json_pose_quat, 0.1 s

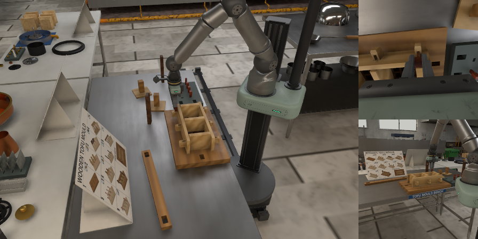R 335 -362 131, 0 0 -100, -81 -58 0, 15. Base. Camera 1421 211 969, -71 -36 -61, -45 90 -1
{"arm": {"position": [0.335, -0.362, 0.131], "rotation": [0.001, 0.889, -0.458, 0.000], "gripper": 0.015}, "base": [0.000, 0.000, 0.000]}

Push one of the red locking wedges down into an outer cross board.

{"arm": {"position": [0.334, -0.362, 0.126], "gripper": 0.000}}
